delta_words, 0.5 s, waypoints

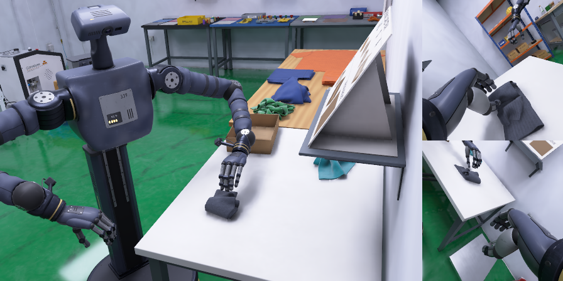R -362 668 832, 17 98 2, 98 -17 13, 52, tips 15 13 125, 21 80 125, 4 80 125, -13 81 122, -27 83 109. L -2 708 1121, -21 81 -55, 30 59 75, 28, tips 15 -26 124, 21 -68 125, 4 -68 125, -12 -69 121, -27 -71 109. Base. Camera 1575, -3 42 91, 100 8 0

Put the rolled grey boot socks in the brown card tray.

R right 0 close 1t500500500i500500500m500500500r500500500l500500500 L left 2 up 14 near 4 tipaway 8 cw 4 tipright 4 open 16t500508500i500492500m500492500r500492500l500492500 B500500500
